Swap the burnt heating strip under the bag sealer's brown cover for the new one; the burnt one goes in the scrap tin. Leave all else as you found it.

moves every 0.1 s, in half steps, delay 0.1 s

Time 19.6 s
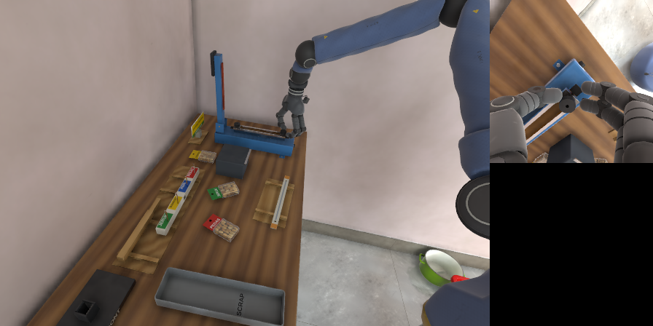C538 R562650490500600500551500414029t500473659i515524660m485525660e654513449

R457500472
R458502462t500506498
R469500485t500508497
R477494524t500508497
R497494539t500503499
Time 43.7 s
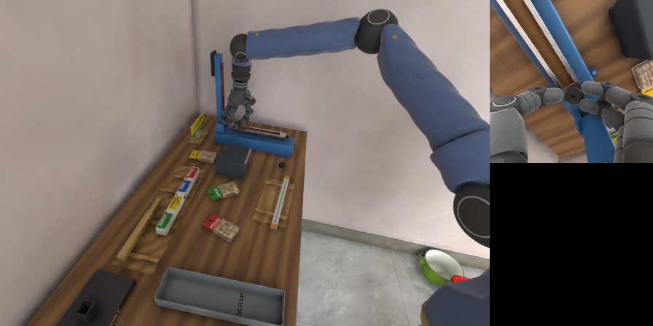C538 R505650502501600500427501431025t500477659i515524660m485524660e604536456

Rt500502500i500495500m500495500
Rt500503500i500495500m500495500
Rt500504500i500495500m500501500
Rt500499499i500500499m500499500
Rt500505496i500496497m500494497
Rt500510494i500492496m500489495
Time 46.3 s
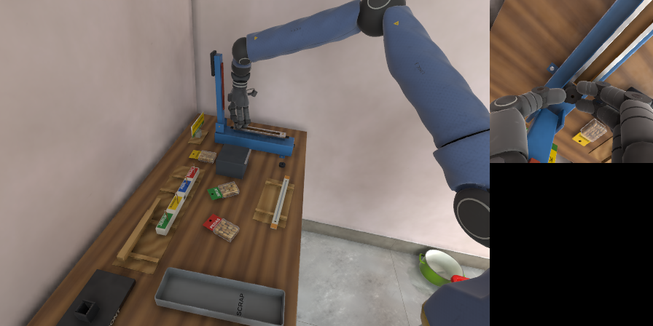C538 R505650502500600500541500409016t500479658i515517660m485518660e598522447

R498496506500524500500t500497500i500504500m500503500
R500496511502536501500t500496500i500506500m500505500
R519496507502540501500i500505500m500505499
R537498496499542502500i500504500m500503499
R534498470500542500500i500502500m500501499
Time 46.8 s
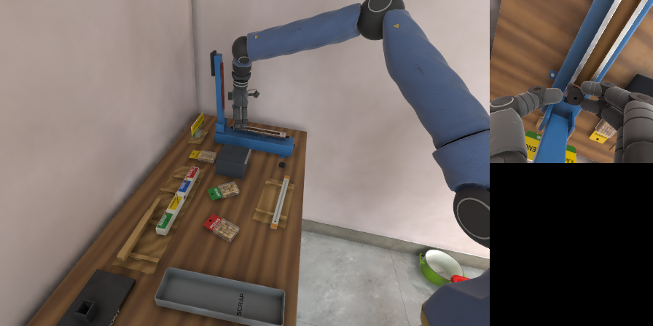C538 R508650503500600501513501401028t500475658i515525660m485527661e603526451

R511494451500538500500m500499499
R483494469498524499500i500499500m500499500
R463498496498508499500t500501500m500498500
R448500497t500504499
R450500491m500499500
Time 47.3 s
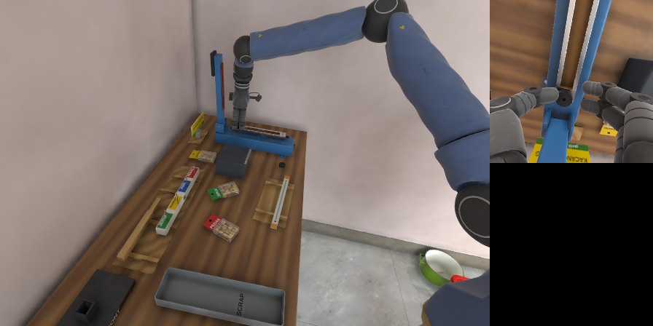C538 R504650499500600501493501400035t500467660i515525660m485525660e601528451

R473498510t500510497
R499496534t500510497
R524494534t500504499
R543496515t500499500
R549496500t500497501
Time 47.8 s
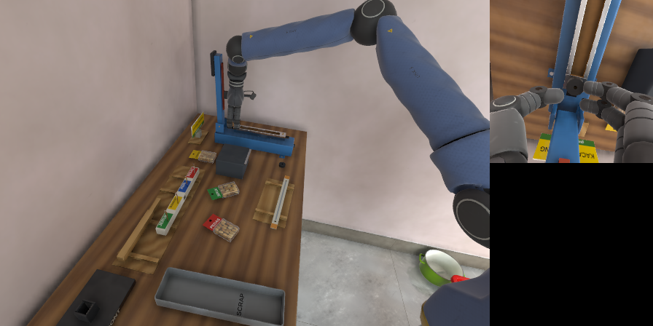C538 R504650504500600500494500400027t500477658i515527661m485525660e600529451

R544496488i500497499
R526496467
R506496453m500497499
R482496473m500499500
R464496500
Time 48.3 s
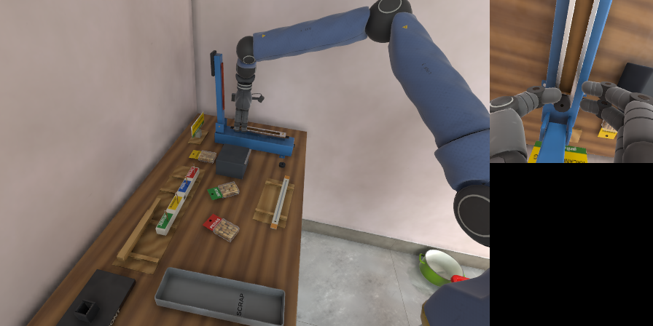C538 R509650498500600501494501400030t500472659i515525660m485524660e607527453

R447498500
R448500492t500506498
R471498509t500509498
R501496534t500508498
R527494533t500503499
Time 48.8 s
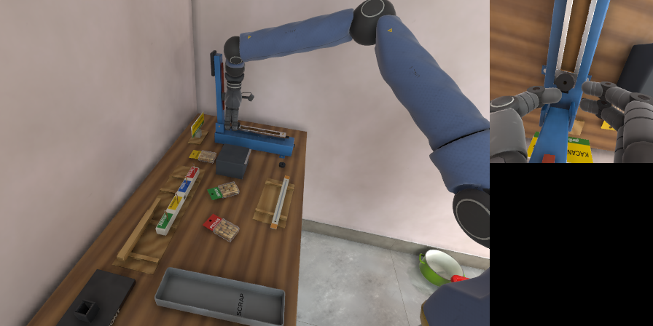C538 R500650502500600500494500400026t500476658i515525660m485525660e596529450

R542496515t500499500
R549496500
R544496488
R528498468t500499500
R506496453m500497499
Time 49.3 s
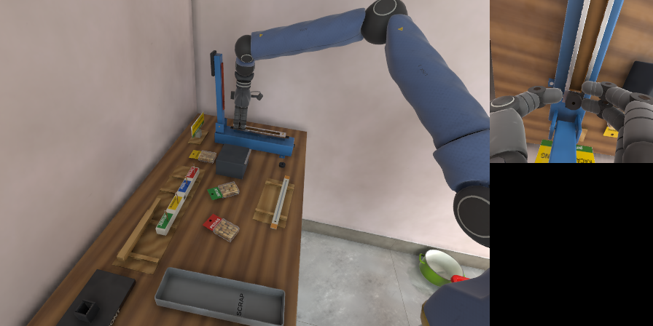C538 R509650502500600500494500400028t500475658i515525660m485526661e605529453

R482496473
R463496498
R448498499
R448500492t500506498m500501500
R471500509t500509498
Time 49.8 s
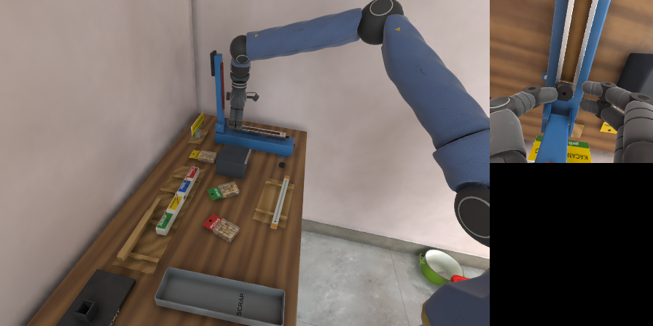C538 R501650499500600500494500400033t500469660i515525660m485524660e599529451

R499496534t500509498
R526494535t500503499
R543496515t500499500
R549496500
R544496488
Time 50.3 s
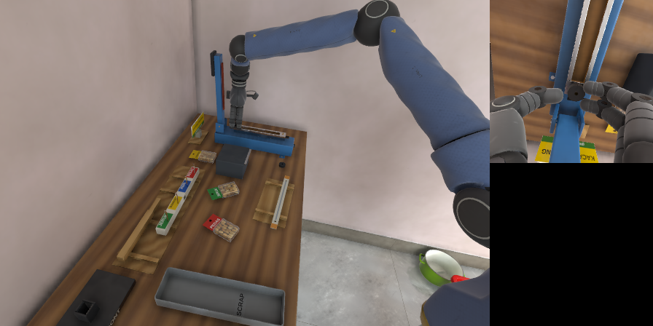C538 R506650504500600500494500400029t500475658i515525660m485527661e603529453

R526498467m500498499
R506496453m500497499
R482496473
R466498499
R466498505
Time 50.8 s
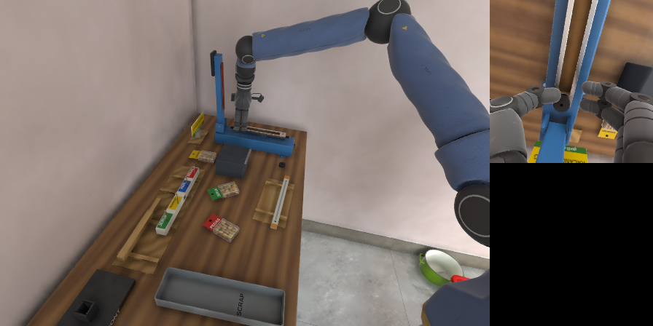C538 R508649499500600501493501400032t500470660i515525660m485525660e605529453

hold
Rt500506498
Rt500508498
Rt500510498
R497498490t500511497
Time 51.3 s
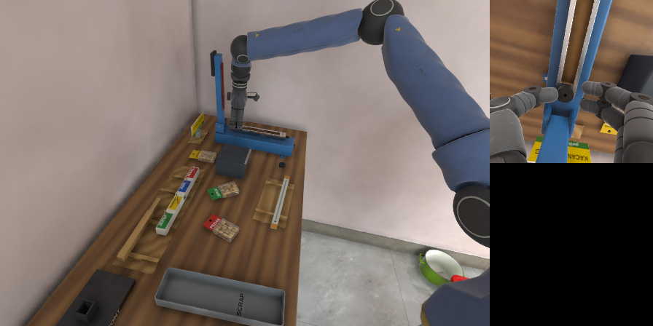C538 R505650499500600501494501400034t500468660i515525660m485525660e603529452

R479500486t500512497
R467500486t500513496
R476500507t500514496
R499498532t500512496
R525496532
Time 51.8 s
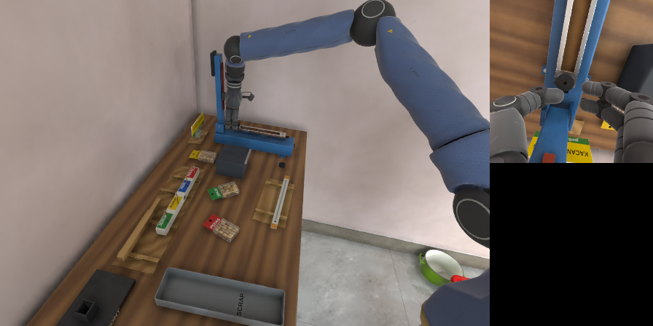C538 R500650502500600500495500400021t500481657i515525660m485525660e596530451

R541496516t500496501
R549496500t500493502
R544496488t500493502i500497499
R526498467e520496505
R506498453
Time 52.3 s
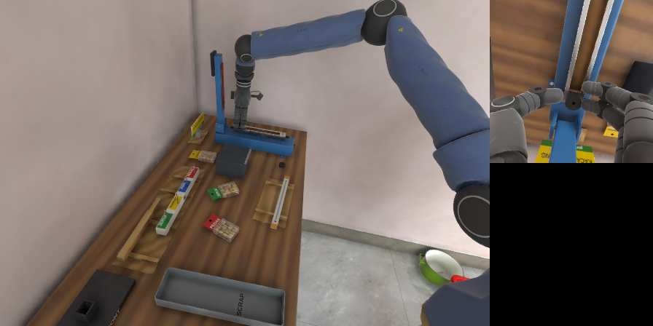C538 R509650501500600500494500400027t500475658i515524660m485525660e607529454

R482496473
R464496500
R448498499
R448498490
R471496509t500509498
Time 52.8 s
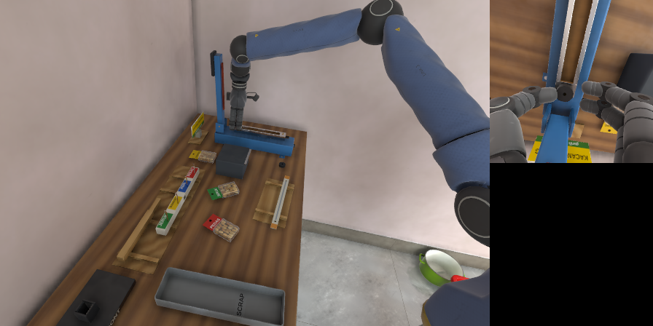C538 R503650499500600500494500400035t500467660i515524660m485525660e602529452

R499492534t500509497
R525492532t500504499
R541498516t500499500
R549500500
R544500488
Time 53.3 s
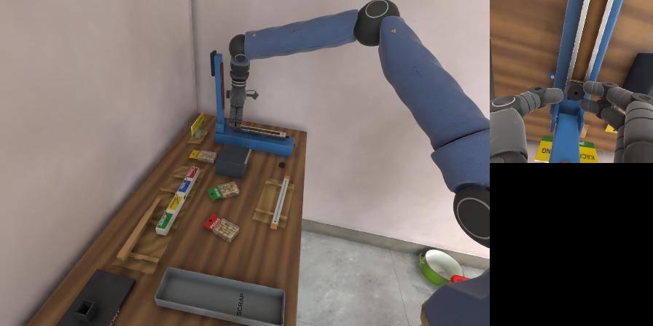C538 R506650504500600500494500400028t500475658i515525660m485526660e603530453

R528496468i500499500
R505492455
R482494473
R465500498
R448502499
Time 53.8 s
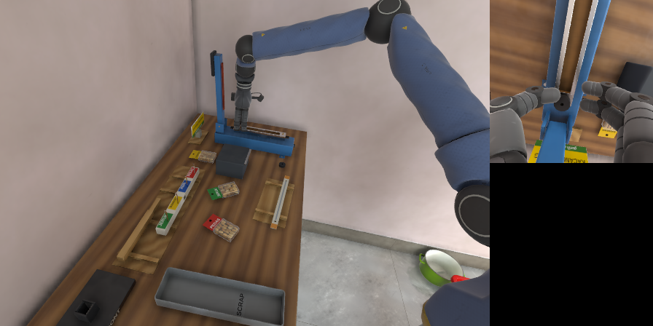C538 R507649499500600501493501400033t500469660i515525660m485525660e605529453

R450504491t500506498
R471500509t500508498
R499494534t500508498
R527492533t500503500
R543496515t500499500
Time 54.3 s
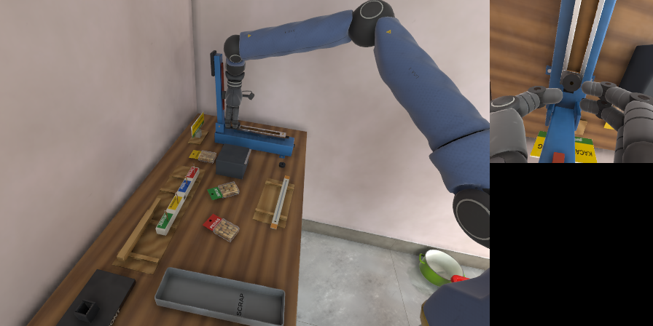C538 R500650503500600500494500400027t500476658i515525660m485525660e596530451

R547500499t500498501
R543500487
R528496468
R508492454
R482494473
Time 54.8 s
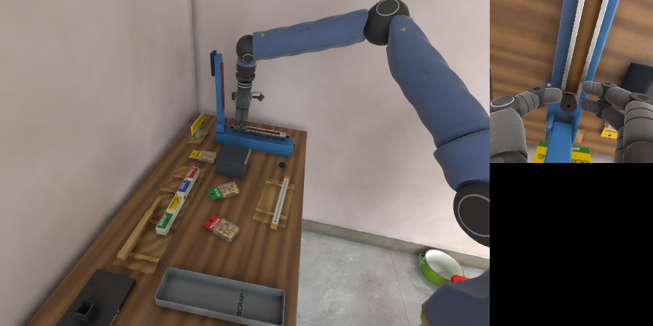C538 R509650499499600500494500400028t500474659i515525660m485525660e608529454

R465500498
R448502499
R450504493t500506498
R471498509t500509497
R499492534t500509497
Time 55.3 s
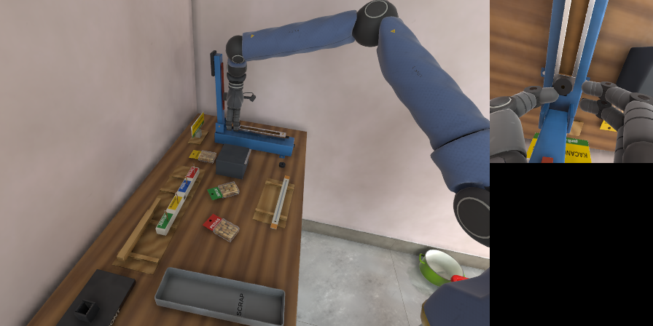C538 R499650500501600500494500400029t500473659i515525660m485525660e597530451

R525490532t500503499
R543496515t500499500
R549500500t500498501
R543500487500506500500i500497499
R521498465500538500500
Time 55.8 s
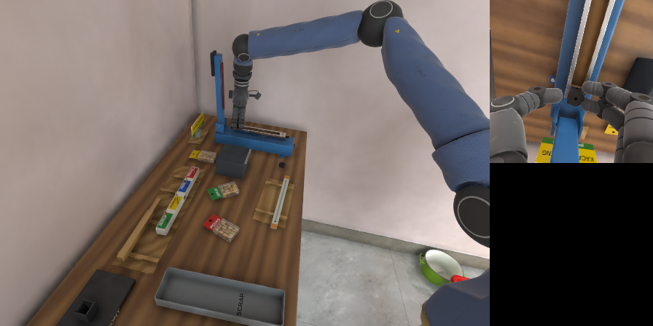C538 R508650503500600500492500400028t500475658i515525660m485527661e606530454

R495494447500572500500t500499500
R483494477498590499500
R481498523498592499500
R488500534498562499500
R499500515500524500500
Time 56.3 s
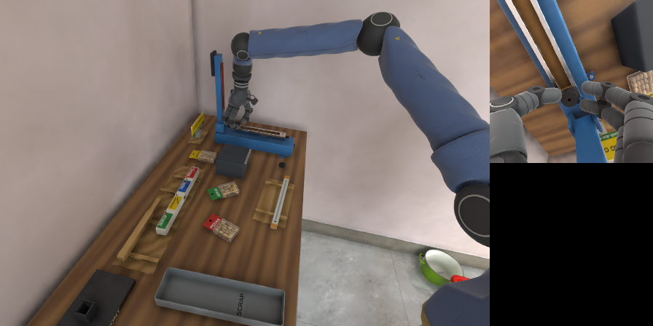C538 R505650502500600500429500430029t500474659i515525660m485525660e605539458

R504494499500504500500
hold
hold
hold
hold
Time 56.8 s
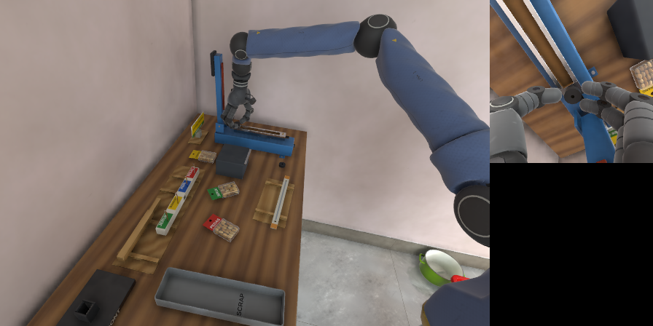C538 R505650502500600500428500431028t500474659i515525660m485525660e605540458

hold
R503496499
hold
R503496499
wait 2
Rt500505500i500495500m500495500
hold
Ri500495500m500495500
Rt500503500i500495500m500495500
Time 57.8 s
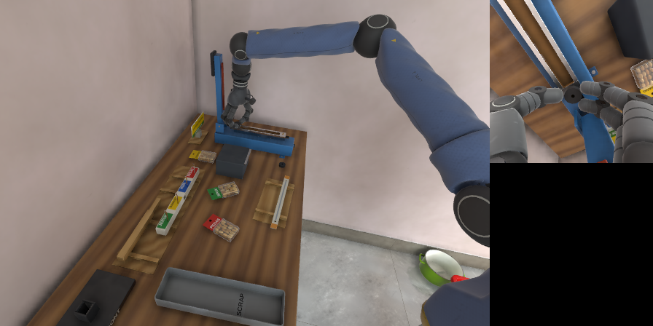C538 R505650502500600500428500431020t500478659i515520660m485521660e605540458

Rt500499499i500499499m500499499
Rt500502498i500498498m500498498
Rt500505496i500496497m500496497
Rt500506497i500495498m500495498
R503496499502490501500t500506498i500494498m500494498e484488490
R503496499502462501500
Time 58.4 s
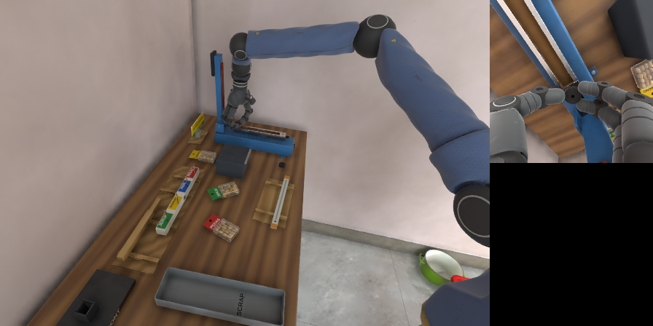C538 R505650502500600500430500429017t500479657i515519659m485519659e605538457

R503494499500440500500
R502496501500434500500t500506498i500494498m500494498e475478481
R500496500502432501500
R501496498502432501500
R501496498500434500500
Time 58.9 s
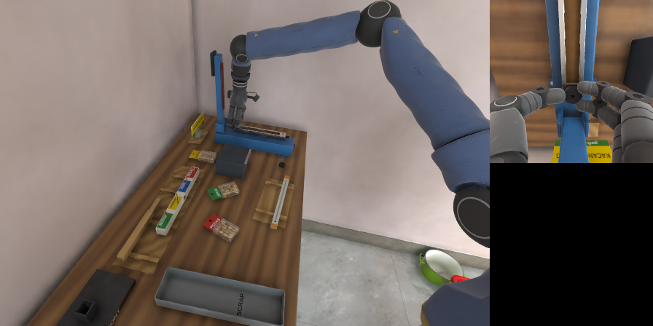C538 R505650502500600501485501401016t500479658i515518660m485518660e601529452

R501496498500434500500
R500496500499432502500
R501496498499432502500
R501496498502432501500
R499498497502432501500
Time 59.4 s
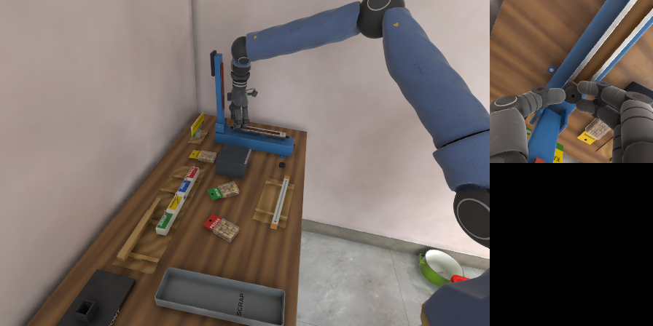C538 R505650503500600500547500412016t500480658i515518660m485518660e597522446

R499496497502442501500
R501494498499470502500
R501492498
R501488498
R501486498
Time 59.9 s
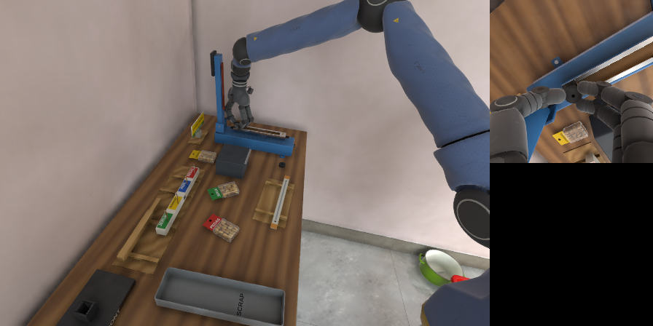C538 R504650502500600500570500428016t500480658i515518660m485518660e596519444

hold
hold
R501494498500506500500t500503498i500496498m500496498
R501498498500510500500t500501500i500499500m500499500
R501498498500514500500t500499500i500501500m500501500
R503498499500522500500t500497500i500503500m500503500
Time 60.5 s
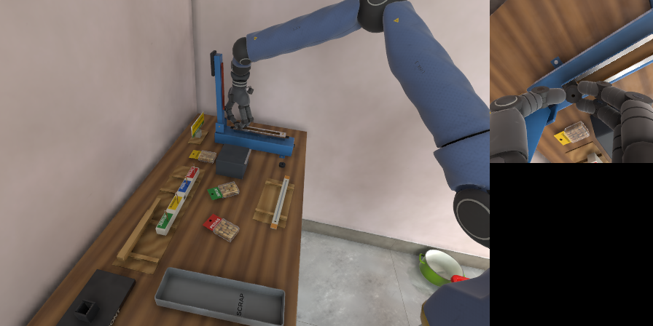C538 R504650502500600500567500426017t500480658i515519661m485519661e596519444

R503498499500552500500t500496500i500504500m500504500
R504498499500582500500t500495500i500505500m500505500
R505498498498596499500t500497500i500504499m500504499
R505496498498596499500i500502499m500502499
R505496498500596500500
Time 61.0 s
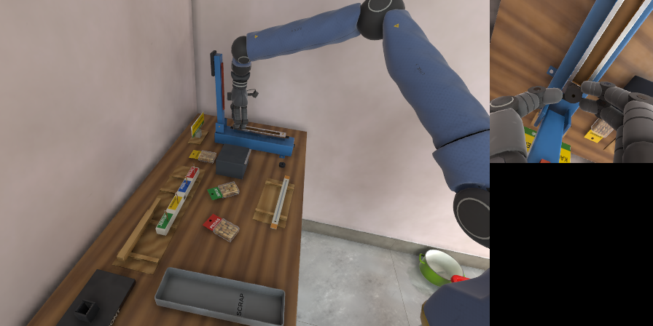C538 R505650503500600500507500400028t500474658i515525660m485525660e601528451

R505496498500594500500
R506496496498594499500e497542520
R506496496498588499500
R505498498501554498500
R503496499501516498500
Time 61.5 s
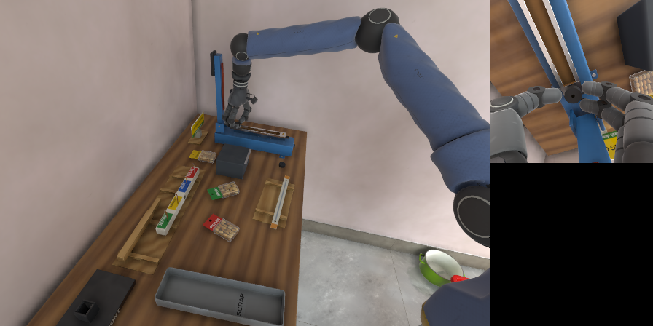C538 R505650502500600500430500429029t500474658i515525660m485525660e605537457

hold
R503496497
hold
hold
R507496505500472500500
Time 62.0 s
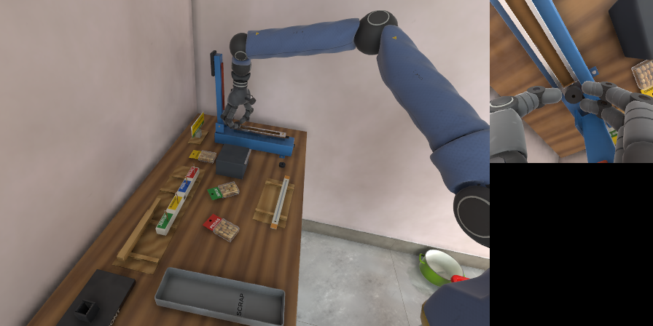C538 R505650502501600500428501431029t500474658i515525660m485525660e604537457

R511496510500444500500
R522496499502436501500
R529498483502436501500i500499500m500499500
R524496468500434500500
R507492462499438502500m500496499
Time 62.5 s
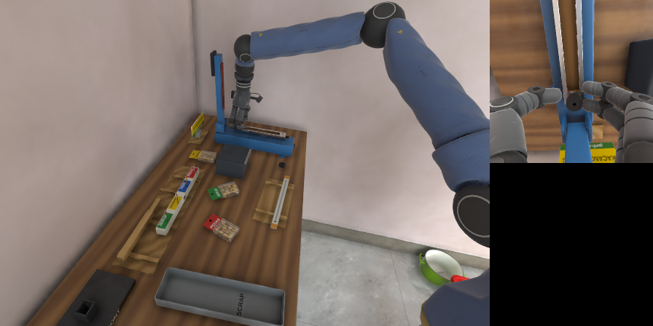C538 R509650501500600501472501404030t500474658i515525660m485527661e607531455

R479492480499462502500
R463500502m500499500
R447502500
R451504494500500500500t500505499
R473496510t500508498
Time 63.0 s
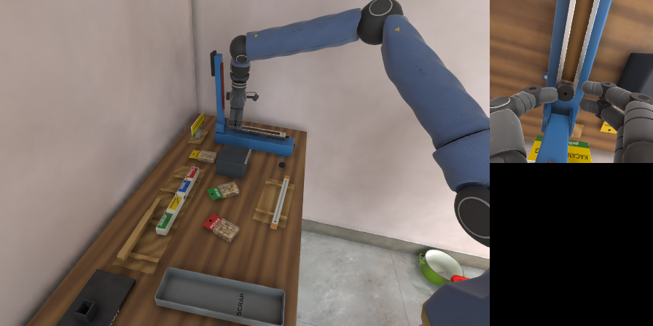C538 R501650499500600500494500400032t500470659i515525660m485524660e598529451

R501490534t500507498
R527492533t500502499
R542498513t500499500
R549500500t500498501
R544500490i500496499
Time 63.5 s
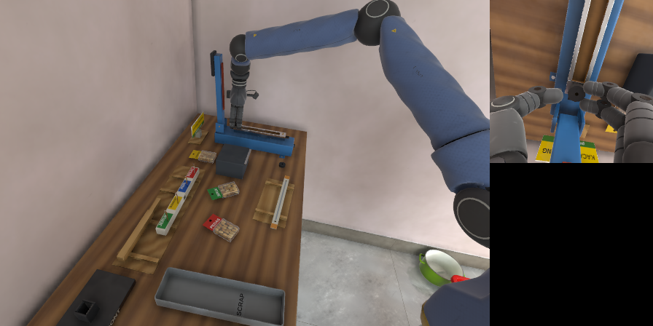C538 R505650504500600500494500400028t500475658i515526660m485525660e600530452

R528498468i500499500
R505494455
R482494473
R465498498
R454502499
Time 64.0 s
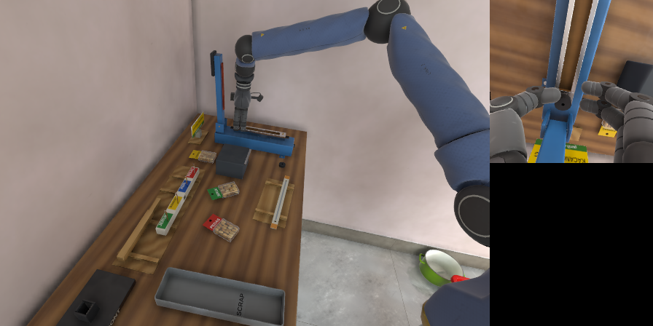C538 R506649499500600501494501400029t500473658i515524660m485524660e604528453

R456504493t500502500
R478500515
R501490539500506500500
R527492526499542502500
R541500504499580502500
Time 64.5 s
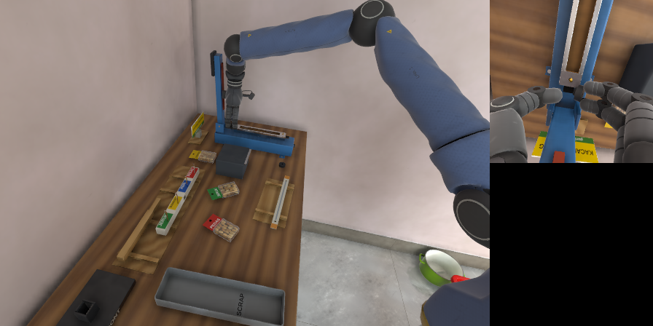C538 R500649503500600500487500401030t500474658i515528661m485526660e596530451

R533506497500594500500i500497499e532542530
R518504496501590498500
R510506495499556497500
Rt500499500m500497501
R507504498501502498500
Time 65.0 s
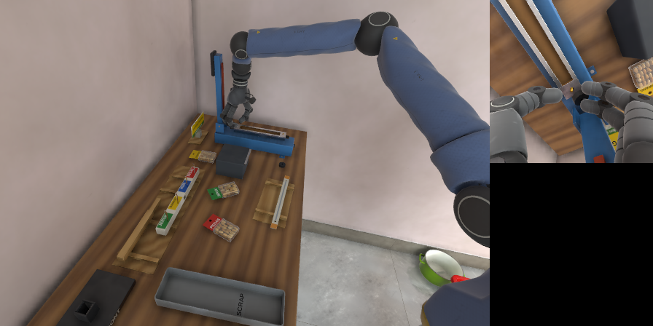C538 R505649502499600500428499431028t500475658i515524660m485525658e605538457

Rm500498502
hold
Rt500502500i500498500
Rt500505500i500495500m500497502
Rm500497502
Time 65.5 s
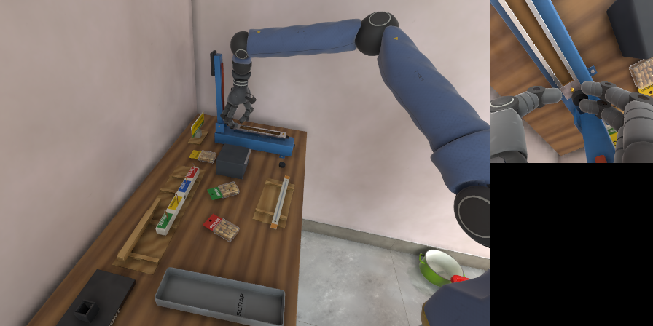C538 R505649502499600500428500431025t500476658i515523660m485523658e605538457

Rt500504500i500495500m500497502
Rt500503500i500495500m500497502
Rt500503500i500495500
Rt500503500i500495500
Rt500503500i500495500m500498502
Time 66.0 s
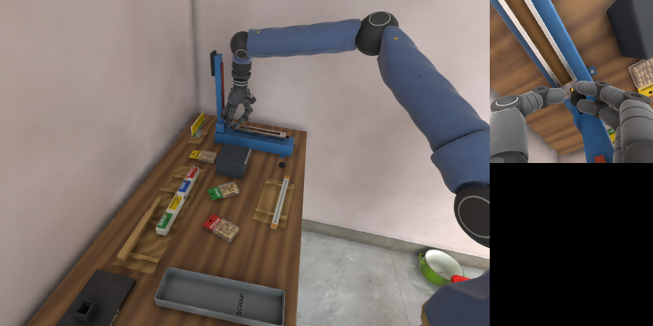C538 R505649502499600500428500431014t500481659i515515660m485519657e605538457

Rt500504500i500495500m500503503
Rt500504500i500495500
Rt500504500i500495500
Rt500504500i500496500
Rt500504500
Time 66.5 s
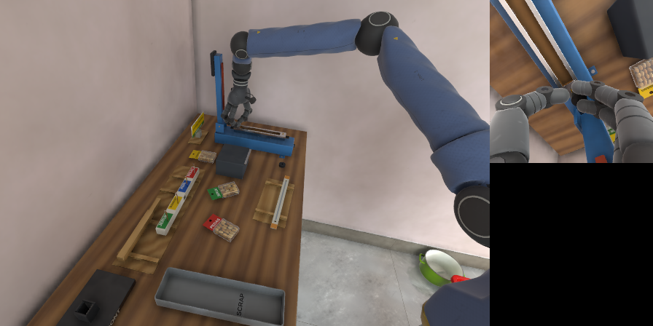C538 R505649502499600500428500431005t500487659i515508660m485520657e605538457

Rt500504500
Rt500504500
Rt500500499i500499499m500501502
Rt500501498i500497499m500500502
R504506499501478498500t500503496i500495497m500498500e479490488
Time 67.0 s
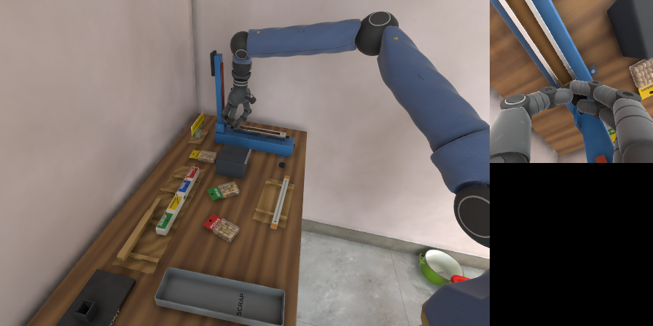C538 R505649502499600500428500431000t500490658i515506659m485520657e605538457

R503506499501448498500t500504497m500497501
R503504499501434498500t500504498i500496498m500497501
R504504499500432500500
R505504498502432501500
R503504497503430499500i500497499
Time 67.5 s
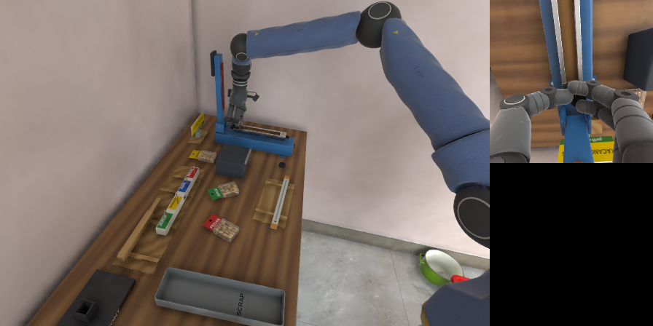C538 R505649503499600500477500403000t500491657i515504658m485518656e602530453

R503504497501430498500t500504498
R501502498500432500500t500504498i500496498m500499502
R503502499500432500500t500504498
R503500499502432501500
R501500496502430501500t500504498m500501503e472480477
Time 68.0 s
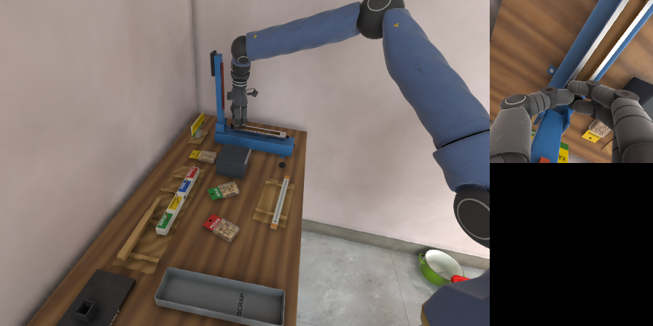C538 R504649503500600500541500409000t500492657i515504659m485514655e598523447

R501500496502432501500i500495498m500501503
R501500496502456501500
R503498497500482500500t500505498
R503494497m500501502
R503492497i500495498
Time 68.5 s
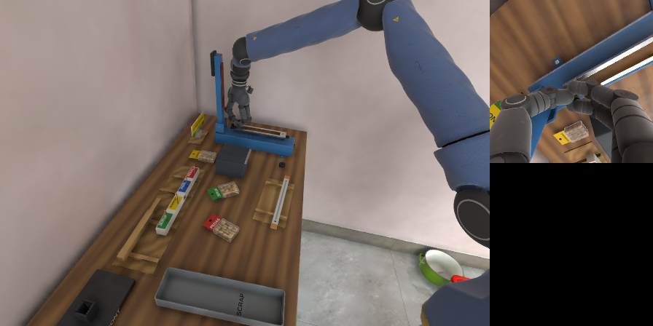C538 R504649503500600500569500428000t500493657i515503659m485513656e595518443

R503492497
Rt500502499i500500499m500501502
Rt500501500m500502502
Ri500500499
hold
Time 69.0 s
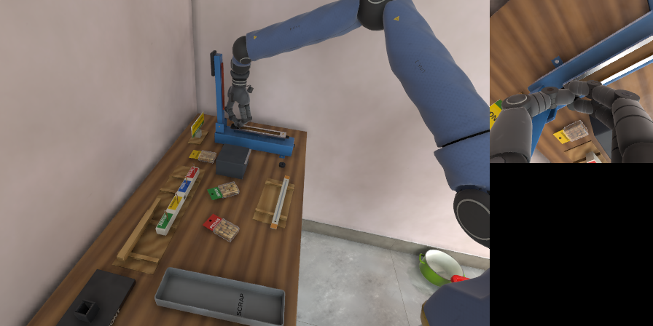C538 R504648502500600500569500428000t500493657i515505659m485515658e595518443

R503498499
hold
R502498501
Rt500502499i500498499
R504498501i500497499m500499500
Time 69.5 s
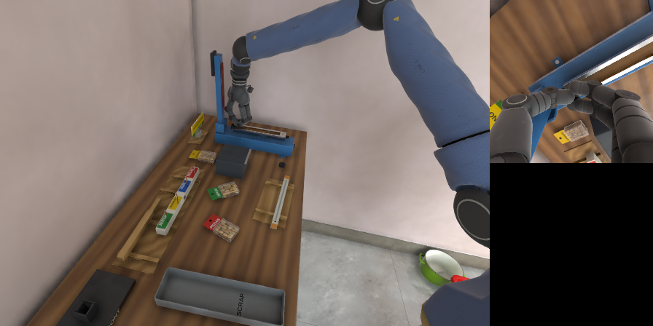C538 R504648503500600500569500428000t500493657i515505659m485515658e595518443

Rt500503498i500497498
hold
hold
R503496499t500503498i500497498
Rt500504498i500496498m500499500
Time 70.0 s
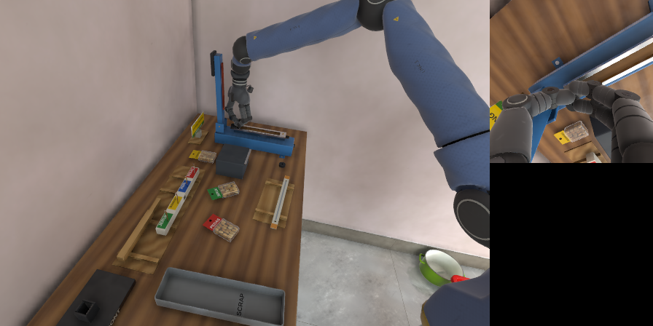C538 R504648503500600500569500428000t500494657i515505659m485514658e595518443

R504498499
Rt500504498
R504496501t500502498i500497498
R504496501t500499501i500499500m500504502
R504498501t500498501i500501500
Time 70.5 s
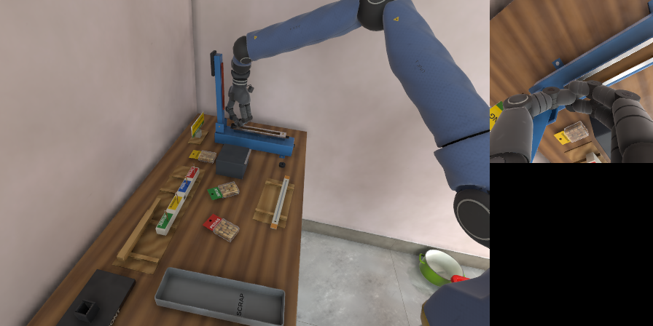C538 R505648504500600500569500428000t500494657i515505659m485513658e595518443

R504496499
R504494499t500499500
R503490499
R503488499i500499500
R503484497t500501500
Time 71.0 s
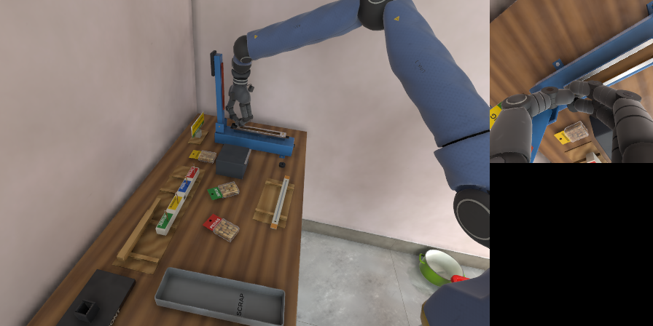C538 R505647504500600500569500428000t500493658i515506659m485516659e596517443

R503482497
R501484498
R501490498
R503494499
hold
